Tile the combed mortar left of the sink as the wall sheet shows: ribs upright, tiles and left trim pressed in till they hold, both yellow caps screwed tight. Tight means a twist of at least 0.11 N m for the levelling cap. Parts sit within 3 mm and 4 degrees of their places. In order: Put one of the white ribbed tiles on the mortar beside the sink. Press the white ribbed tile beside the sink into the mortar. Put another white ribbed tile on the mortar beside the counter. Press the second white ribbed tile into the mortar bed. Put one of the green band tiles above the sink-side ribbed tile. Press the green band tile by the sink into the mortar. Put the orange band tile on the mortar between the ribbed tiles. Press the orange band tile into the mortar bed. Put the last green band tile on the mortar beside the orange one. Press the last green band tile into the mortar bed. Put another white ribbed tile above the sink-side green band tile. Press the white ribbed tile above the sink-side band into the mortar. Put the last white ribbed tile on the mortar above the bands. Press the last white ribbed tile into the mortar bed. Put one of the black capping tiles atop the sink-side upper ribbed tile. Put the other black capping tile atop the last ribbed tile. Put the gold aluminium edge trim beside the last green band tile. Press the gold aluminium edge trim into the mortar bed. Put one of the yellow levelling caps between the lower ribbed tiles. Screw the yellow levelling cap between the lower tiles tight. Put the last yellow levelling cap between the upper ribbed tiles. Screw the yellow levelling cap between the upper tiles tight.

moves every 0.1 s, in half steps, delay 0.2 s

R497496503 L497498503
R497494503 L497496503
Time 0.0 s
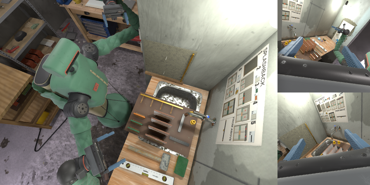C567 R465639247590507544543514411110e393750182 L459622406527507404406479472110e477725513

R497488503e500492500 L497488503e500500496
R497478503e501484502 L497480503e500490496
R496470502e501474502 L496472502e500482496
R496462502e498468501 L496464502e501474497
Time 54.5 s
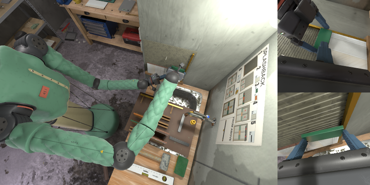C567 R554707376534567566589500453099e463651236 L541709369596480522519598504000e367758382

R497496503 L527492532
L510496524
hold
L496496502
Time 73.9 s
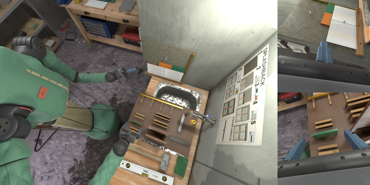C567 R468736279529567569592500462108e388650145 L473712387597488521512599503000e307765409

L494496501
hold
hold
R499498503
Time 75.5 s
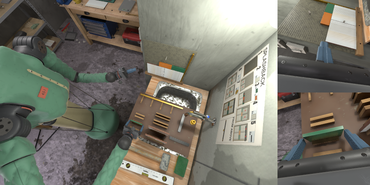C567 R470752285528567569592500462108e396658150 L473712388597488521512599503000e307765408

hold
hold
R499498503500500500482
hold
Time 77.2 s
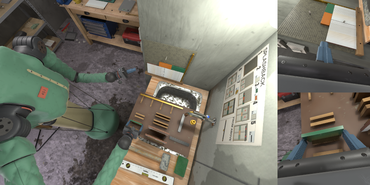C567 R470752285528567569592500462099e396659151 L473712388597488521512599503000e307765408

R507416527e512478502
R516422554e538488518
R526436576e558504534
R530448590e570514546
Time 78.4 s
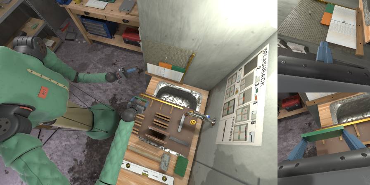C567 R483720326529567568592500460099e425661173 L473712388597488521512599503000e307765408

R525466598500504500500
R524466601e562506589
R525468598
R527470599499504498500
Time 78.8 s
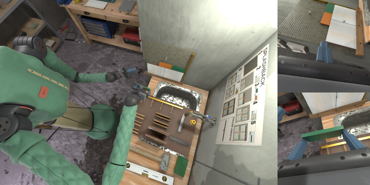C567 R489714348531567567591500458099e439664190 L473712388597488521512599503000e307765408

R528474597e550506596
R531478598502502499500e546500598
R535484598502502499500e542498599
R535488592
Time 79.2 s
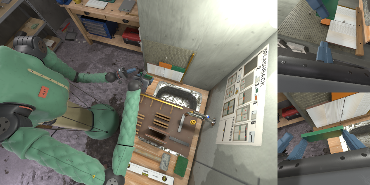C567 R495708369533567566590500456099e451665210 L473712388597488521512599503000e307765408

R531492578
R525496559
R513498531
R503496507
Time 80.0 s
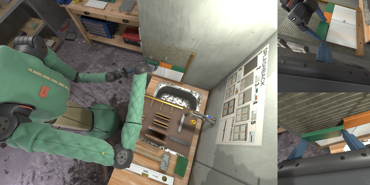C567 R505706394533567566589500455099e459665234 L473712388597488521512599502000e306765408

R499498498
R498498496
hold
hold
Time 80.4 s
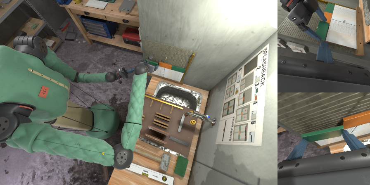C567 R506707393533567566589500455099e459665234 L473712388597488521512599502000e306765408

hold
R502498504 L532492499501500497500
R503498507498500501500 L570486501501500493500e583506486
R506500508 L594482501502500490500e604504479
R506500508 L597482502502500490500e603500476
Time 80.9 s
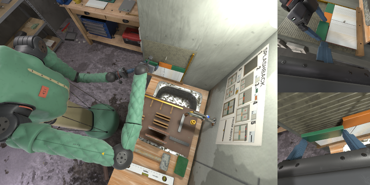C567 R506707393533567567589500455099e459665234 L476712388597487521513599503000e309765407

R501498508 L586482509501500493500e594496481
R498496505 L574484516501500493500e581494491
R496496502 L548490525e559494505
R498496501 L526494530e538494517
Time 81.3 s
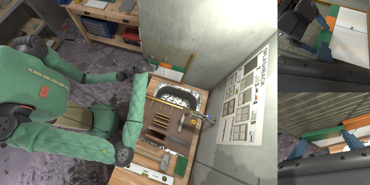C567 R508707395533568566589500455099e460665237 L497709389596480522519598504000e329766403

L510496519e523494514
R498498501 Le515496504
hold
R499498498
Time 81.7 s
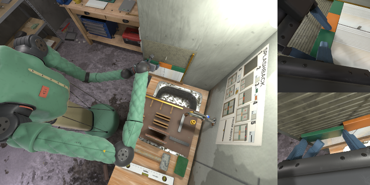C567 R508707396533567566589500455099e460665237 L505708395595478521521598505000e336765405

hold
hold
L497496499
L497496497
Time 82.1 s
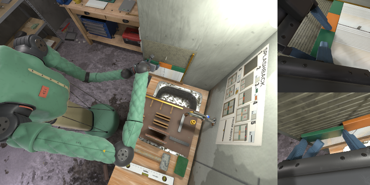C567 R508708396533568566589500455099e460665237 L505708394595478521521598505000e336765405

hold
L497496497
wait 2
R497496499500500500514
R497496499500500500509
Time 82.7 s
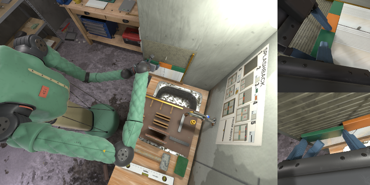C567 R508708396533568566589500455099e460665237 L505707394595478521521598505000e336765405

hold
hold
hold
hold
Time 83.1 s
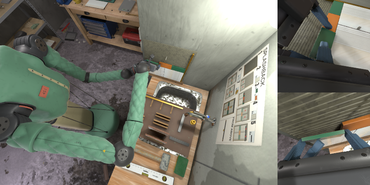C567 R508707396533568566589500455109e460665237 L505707394595478521521598505000e336765405

R492482486 L499496503
R482454464 L501496506
R475438452e496466456 L501496508
R475438452 L501496508
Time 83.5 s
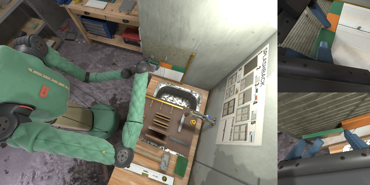C567 R507705393533568566589500455108e460664236 L505707395595478521521598505000e336765405

R481458467 L501496508
R491480484 L503496512
L504498514
R500498504
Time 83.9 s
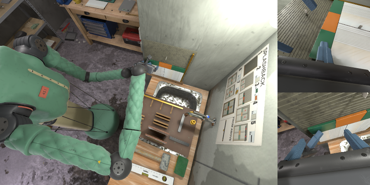C567 R503694385533567566589500455108e459658226 L505707396595478521521598505000e337765406

hold
hold
hold
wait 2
R496498506
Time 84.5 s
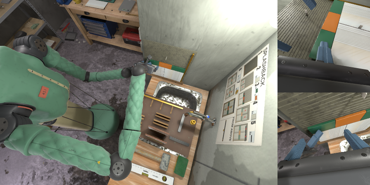C567 R503694384533567566589500455108e458657226 L505707396595478520522598505000e337764407

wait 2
R497498503
hold
R497498499500502500460 L500498511
R496498471500514500460 L488498498e502500490
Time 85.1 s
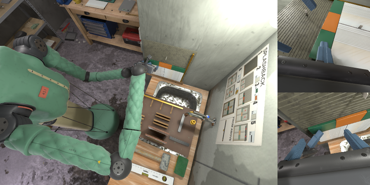C567 R503694385533567566589500455108e459658226 L505707396595478520522598505000e337764407

R496498439500526500460 L473498483e490504481
R492496416499534498460 L464496472e485506474
R491494408499536498472 L467496473e485504476
R492496405500536500500 L480496483e497502484
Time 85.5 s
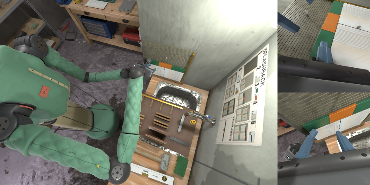C567 R503695376541568561583500444068e456659221 L502707394595478521521598505000e335765406

R494500409500536500500 Le508500492
R496502410500538500500
R495502413500536500500e473510457 L500496500
R493500412498536501500e473506457 L500480480498500505500
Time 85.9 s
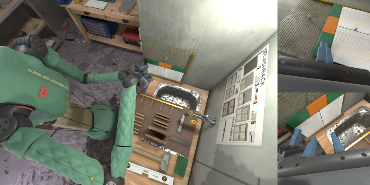C567 R502694355557567548564500423040e450662207 L499707390595478521521598505000e331766403

R492498410498538501500e472508460 L503458455498500512500e554490518
R490500406499538498500e472508460 L506444437496500517500e573488512
R489504409499536498500e473506462 L505442430495500519500e581488496
R490502406498538501500e474504463 L505438426495500519500e586484478
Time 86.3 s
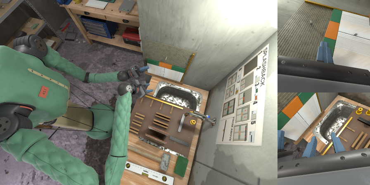C567 R501695335568567530540500408040e443664196 L500702384596484522516599504000e336765405

R491502408498538501500e472504466 L507440430495500519500e584484462
R490504411500536500500e472504466 L503450442496500517500e573484458
R489504409500538500500e472502464 L500458454497500512500
R487502410498538501500 L499474477497500508500
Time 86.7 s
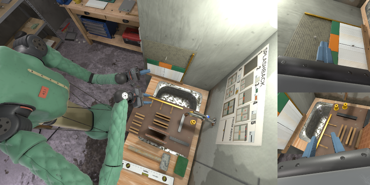C567 R500696314573567510514500401040e436664187 L502689368598499522501600500000e352762401

R489502407497538499500 L499488494
R489506409497538499500 L499496503500502500500
R491514408498536501500
R502534414500532500500e468506470
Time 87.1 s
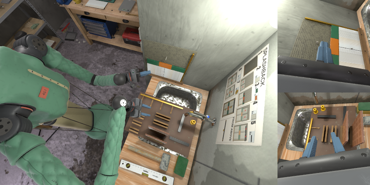C567 R498698293574567489485500401040e430665179 L503685363597504522496600499000e360761395

R511556424500528500500e473510477
R517560447498518501500
R519554474498508501500
R512532493 L497498503
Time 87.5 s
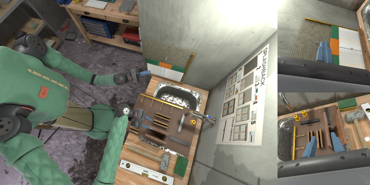C567 R500707275569567473464500407040e422666172 L503685363598504521496600499000e360760396

hold
hold
R496496502
hold
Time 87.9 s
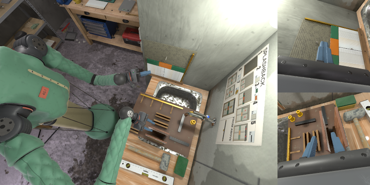C567 R502713273568567471462500408040e421669171 L503686363598504521496600499000e359761396

hold
L499498503
R498496501 L498498505
hold
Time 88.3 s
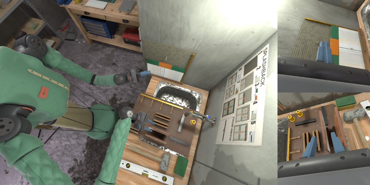C567 R502713273568567471462500408040e421669171 L503685363598504521496600499000e360761396

hold
hold
R517516495
R536534487
R539538485501502497500
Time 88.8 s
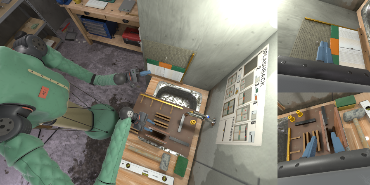C567 R502713273568567471462500408040e421669171 L503686363598504521496600499000e359761396

R534534488
R528528490
R522520491
R511510495
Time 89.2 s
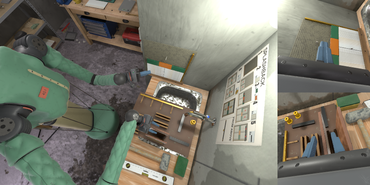C567 R511722270569567471461500408040e420672172 L503686363598504521496600499000e359761396

hold
hold
R498496501500500500460
hold
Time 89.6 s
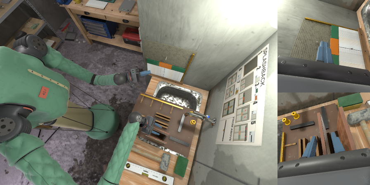C567 R514725268569567471461501408040e420673172 L503685363598504521496600499000e359761396

hold
hold
hold
hold
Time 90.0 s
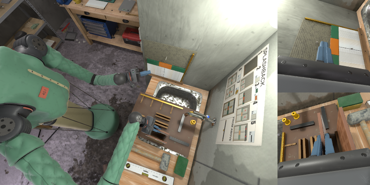C567 R514725268569567471461501408008e420672172 L503686363598504521496600499000e359761396

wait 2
R499458503e509482501
R500420504e513468499
R504396520e523466508
R507396541504498498500e534474524
R518410566507500497500e546490541
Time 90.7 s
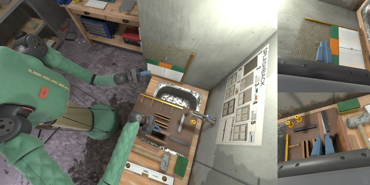C567 R515715268568567471461500408009e421669172 L503686363598504521496600499000e359760396

R526424582507500495500e558496560
R530434591508500494500e561496567
R531432593510500493500
R526434591508500494500
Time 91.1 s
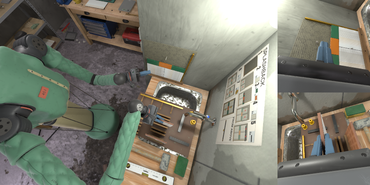C567 R519697283570567475461505408009e430665180 L503686363598504522496600499000e359760396

R524434587508498494500
R526432591509498496500
R527436593509500496500e552486580
R528440597510500493500e550488585
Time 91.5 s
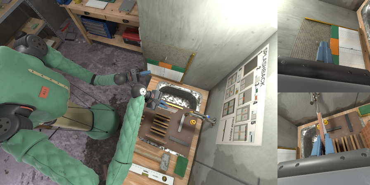C567 R526684303572566480462513408009e442663195 L503686363598504521496600499000e359761396

R528446597510500493500e547470580
R528452601511500495500e547452580
R528456601511500495500e541470585
R528466606512498493500e535492592
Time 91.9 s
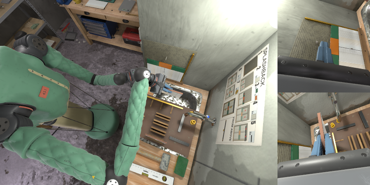C567 R533672324574565485462522410009e453658212 L503686363598504522496600499000e359761396

R527476608512498493500e530504596
R526486606513500494500e525508594
R523498605513500494500
R520506592512500493500e516506582
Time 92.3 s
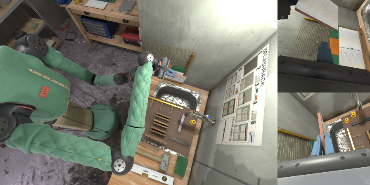C567 R540667347577564491464531412009e461654231 L503686363598504522496600499000e359761396

R514508572508500494500e513478555
R505502537506498498500e509476531
R499498509
hold
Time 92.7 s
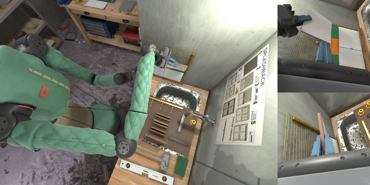C567 R544668365579561495465538415009e464652247 L503686364598504521496600499000e359760396

hold
hold
hold
R501496508501502497500 L531500502501496497500
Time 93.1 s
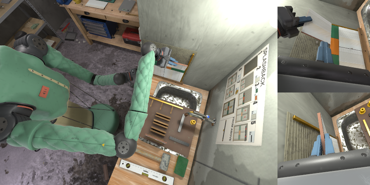C567 R544669365579562496465539415009e465651248 L502685363598504521496600499000e359760396

R504496514 L564504501501494497500e551484478
R504498514 L582506500501492497500e564478477
R505500511502500499500 L590506501500492496500e567474474
R505496507 L589506499502492495500e566472472
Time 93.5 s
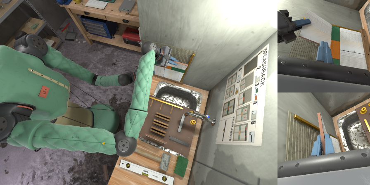C567 R545669367579561495465539415009e465651249 L512687364597502525498600500000e364759393

R503494501 L589506499502492495500e568470471
R501492502 L588502502502492495500e571466472
R500494504 L582500508500492496500e567464478
R500498504 L565494520
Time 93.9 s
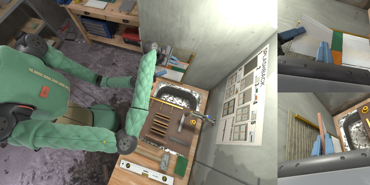C567 R547669368579562496464540415009e465651251 L533689364595498531501600501000e377754387

R499502503 L548488530502498499500
R499502503 L527484532
L513484531
L504490520
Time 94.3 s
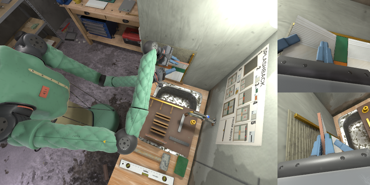C567 R547670368579562496464540415009e465651252 L546688368594497534503600502000e387748385

hold
L498496501
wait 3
R496496502
hold
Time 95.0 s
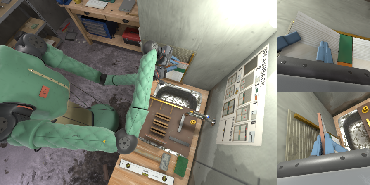C567 R547670368579561496464539415009e465651252 L548686371594497534503600502000e389747387

hold
R496496502500500500500
R496494500
hold
hold
hold
R496496502500500500515
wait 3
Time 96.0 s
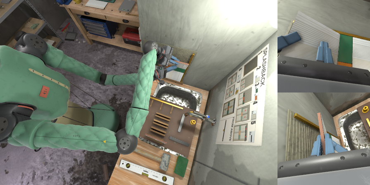C567 R547670368579561496464539415009e465651251 L548686371594497533503600502000e389747387

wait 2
R495492498
R488466492501500497500
R477444482
R467440460500500500500
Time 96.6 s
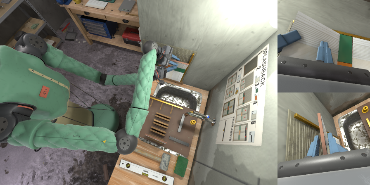C567 R547669368579561496464539415024e465651251 L548686371594497534503600502000e389747387

R465452443
R469466442 L501492508
R476482454 L505490517
R488494477 L505490522
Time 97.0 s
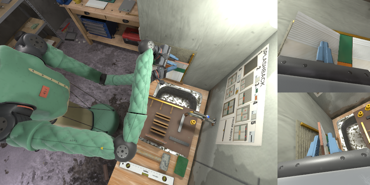C567 R541658360579561496465540415024e464647242 L548686371594497533503600502000e389747387

L506492524
L507494525
R496496506 L507494525
L504494520
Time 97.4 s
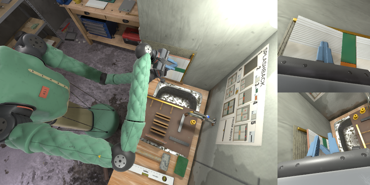C567 R538657353579561496465540415024e463647236 L549685375594497534503600502000e390746389

L504496520e514490512
Le515490509
R498498505
L503500518
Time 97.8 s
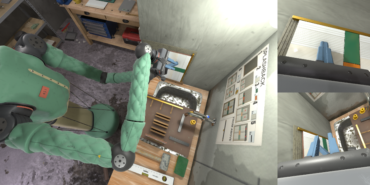C567 R538656353579561496465540416024e463647236 L550684377594497533503600502000e391746392

hold
hold
hold
R498496505
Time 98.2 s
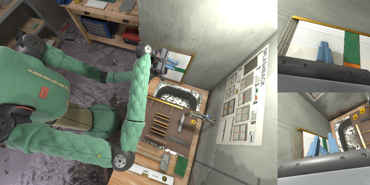C567 R538656353579561496465540416024e463647237 L550685377595496532503600502000e391746392

R497496508
hold
hold
hold
R482512473496500502516 L471498499
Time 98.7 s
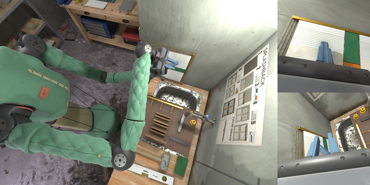C567 R538656354579561496465540415024e463647238 L550685377595496532503600502000e391746393

R465526443493500503500e484510442 L438498481498496501500e470520480
R454532422491500504500 L409496471498500501500e453528492
R449532411491500504500 L392494481498502501500e438532507
R448536409489500505500 L386496492499504503500e432534518
